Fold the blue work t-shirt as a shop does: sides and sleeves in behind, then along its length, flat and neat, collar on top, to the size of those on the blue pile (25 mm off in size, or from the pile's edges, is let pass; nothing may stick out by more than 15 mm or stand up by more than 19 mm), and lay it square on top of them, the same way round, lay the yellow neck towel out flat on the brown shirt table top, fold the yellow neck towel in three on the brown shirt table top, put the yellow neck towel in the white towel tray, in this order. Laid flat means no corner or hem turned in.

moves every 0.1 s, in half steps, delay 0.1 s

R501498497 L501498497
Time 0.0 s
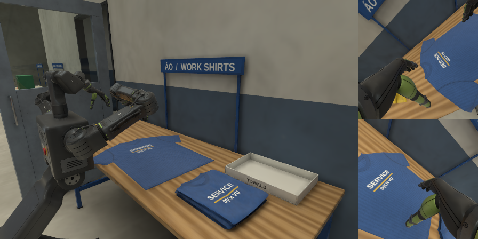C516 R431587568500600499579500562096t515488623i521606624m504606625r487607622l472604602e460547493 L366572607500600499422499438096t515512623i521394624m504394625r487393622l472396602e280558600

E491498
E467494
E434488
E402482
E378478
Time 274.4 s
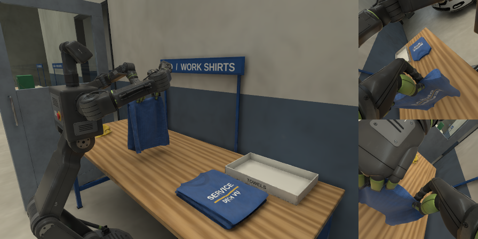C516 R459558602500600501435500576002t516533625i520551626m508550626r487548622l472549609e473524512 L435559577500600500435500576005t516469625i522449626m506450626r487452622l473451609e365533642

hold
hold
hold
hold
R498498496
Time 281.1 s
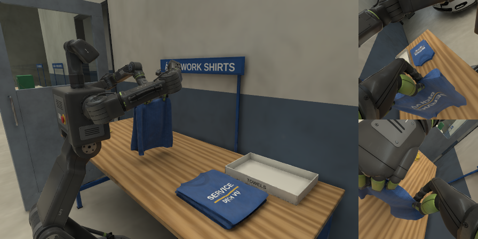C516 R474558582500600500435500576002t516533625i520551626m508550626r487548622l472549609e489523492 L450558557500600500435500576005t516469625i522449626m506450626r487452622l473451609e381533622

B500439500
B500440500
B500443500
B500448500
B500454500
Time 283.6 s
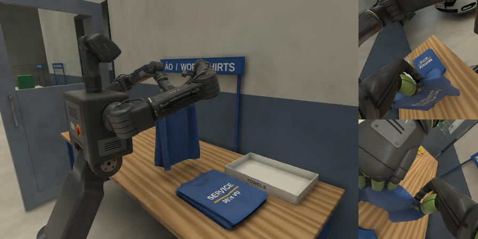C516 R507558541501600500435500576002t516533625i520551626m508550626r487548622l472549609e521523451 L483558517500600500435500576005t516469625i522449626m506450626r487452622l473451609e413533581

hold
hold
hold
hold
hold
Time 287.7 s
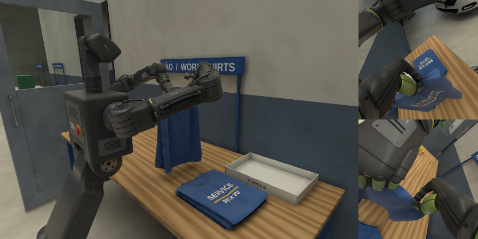C516 R510561536500600500435500576002t516533625i520551626m508550626r487548622l472549609e523526447 L487561512500600500435500576005t516469625i522449626m506450626r487452622l473451609e418533579

R523518467499502502500 L522516469
R522516469e508510473 L522516469
R522516469500500500500e507508472 L520518468
R522516469e507512472 L519518469
R520518468e507514472 L521516471
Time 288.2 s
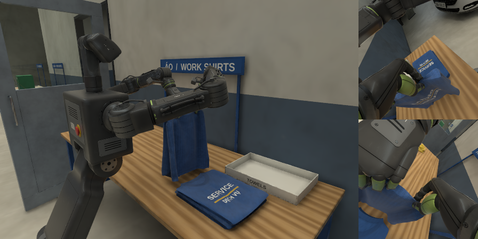C516 R517566528500600500435500576002t516533625i520551626m508550626r487548622l472549609e526529438 L493566504499600500435499576005t516469625i522449626m506450626r487452622l473451609e426535574

R522516469 L522516469
R522518469 L522518469
R522518469 L522518469
R522518469 L521518471e525502479
R522516469 L519518469
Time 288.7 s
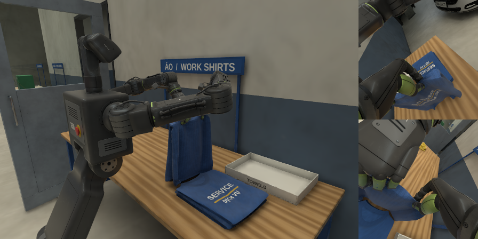C516 R524572519500600500435500576002t516533625i520551626m508550626r487548622l472549609e528533430 L500572495500600500435499576005t516469625i522449626m506450626r487452622l473451609e434536569

R519516469 L519516469
R519516469 L519518469
R521518471 L521518471
R518516474 L520516472
R516512477e500504484 L516514477
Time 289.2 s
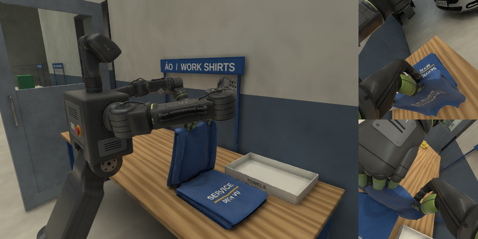C516 R531578511500600500435500576002t516533625i520551626m508550626r487548622l472549609e529537423 L507577487500600501435499576005t516469625i522449626m506450626r487452622l473451609e441538562

R511508483 L511510483
R506504489 L505504491
R501502496 L501500496
hold
hold
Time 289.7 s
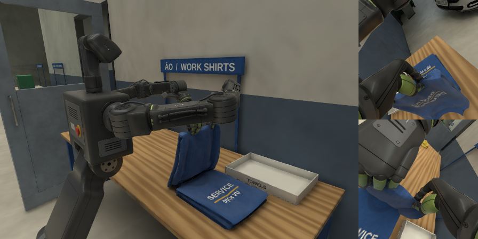C516 R534580506499600500435500576002t516533625i520551626m508550626r487548622l472549609e529538420 L510580483500600501435499576005t516469625i522449626m506450626r487452622l473451609e444539558

hold
hold
L494496501
R493496502 L492496501
hold
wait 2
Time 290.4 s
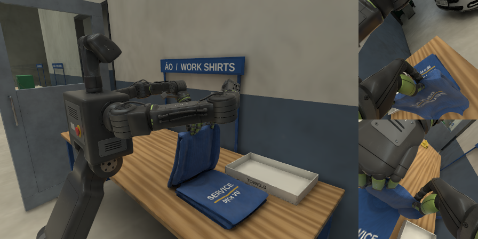C516 R534580507500600500435500576002t516533625i520551626m508550626r487548622l472549609e529538420 L510580483500600501435500576005t516469625i522449626m506450626r487452622l473451609e444539558

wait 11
R496496502 L496498502
L495498503
R495496503 L492498504 B500498500
R492498507 L491498505 B500497500
R492498507 L493498505 B500496500
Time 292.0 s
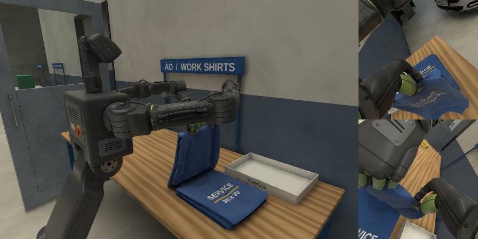C516 R534580507500600500435500576002t516533625i520551626m508550626r487548622l472549609e529537420 L509580483500600500435500576005t516469625i522449626m506450626r487452622l473451609e444539559

R491498505 L492498507500502500500 B500495500
R489496507 L488496508 B500494500
R488498511 L487496510 B500493500
R487498513 L487498513 B500493500
R486498514 L486498514 B500492500
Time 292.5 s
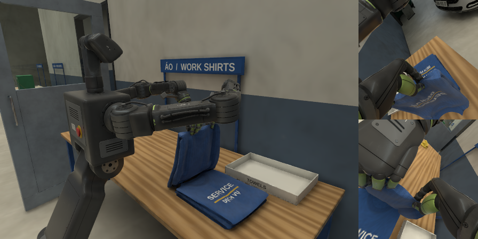C516 R534580507500600500435500576002t516533625i520551626m508550626r487548622l472549609e531537420 L509580483500600500436500577005t516469625i522449626m506450626r487452622l473451609e444540558

R483496515 L484498513 B500491500
R483496515 L483498515e486494514 B500490500
R485496516 L483498515e486496514 B500490500
R484498518 L484496518 B500489500
R482498519 L482498519 B500488500
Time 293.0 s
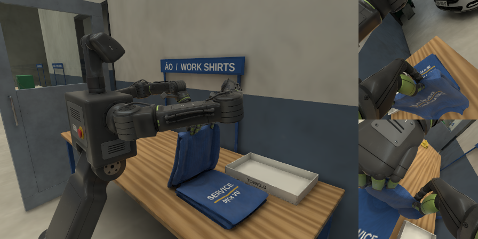C516 R534580507500600500435500576002t516533625i520551626m508550626r487548622l472549609e534537419 L509580483500600500436500577005t516469625i522449626m506450626r487452622l473451609e444539558

R481498518 L481498521 B500487500
R479498519 L479498519 B500487500
R480496522e497490520 L478498521 B500486500
R479496524e497490523 L477498523 B500485500
R479496524 L479498524 B500485500
